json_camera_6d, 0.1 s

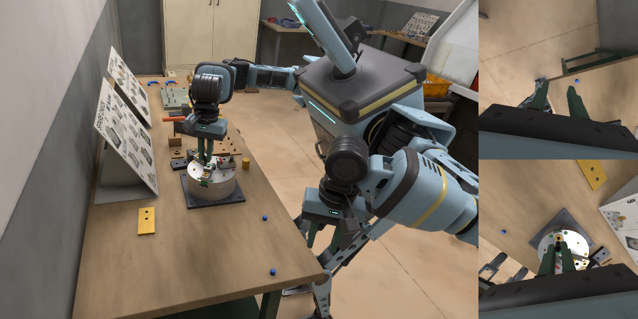R -100 -10 928, -8 84 54, -97 -19 15, 12. L 173 175 654, -7 84 53, -97 -18 16, 36. Base. Camera 661, 8 -85 -53
{"right": {"position": [-0.100, -0.010, 0.928], "rotation": [-0.230, 0.512, -0.828, -0.970, -0.188, 0.153], "gripper": 0.012}, "left": {"position": [0.173, 0.175, 0.654], "rotation": [-0.229, 0.507, -0.831, -0.971, -0.177, 0.159], "gripper": 0.036}, "base": [0.000, 0.000, 0.000]}

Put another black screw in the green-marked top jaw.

{"right": {"position": [-0.103, 0.006, 0.935], "rotation": [-0.229, 0.504, -0.833, -0.970, -0.190, 0.152], "gripper": 0.009}, "left": {"position": [0.172, 0.173, 0.654], "rotation": [-0.229, 0.506, -0.832, -0.971, -0.181, 0.157], "gripper": 0.036}, "base": [0.000, 0.000, 0.000]}
